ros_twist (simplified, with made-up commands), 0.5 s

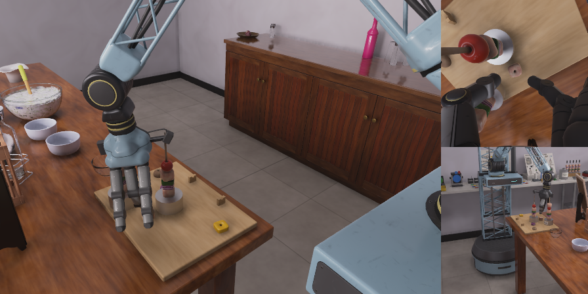R 644 259 104, -2 -16 -99, -84 54 -7, 48, tips 0 -37 176, 30 125 157, 0 35 178, -30 121 160. Camera 0 510 594, 70 -53 -48, -59 -81 2

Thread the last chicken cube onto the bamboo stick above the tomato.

twist: {linear: {x: -0.002, y: 0.000, z: -0.029}, angular: {x: -0.01, y: 0.02, z: 0.02}}
gripper: {position: 0.048}
thumb: {thumb_x: 0.000, thumb_y: 0.000, thumb_z: 0.000}
index: {index_x: 0.000, index_y: 0.000, index_z: 0.000}
middle: {middle_x: 0.000, middle_y: 0.000, middle_z: 0.000}
ring: {ring_x: 0.000, ring_y: -0.002, ring_z: 0.002}
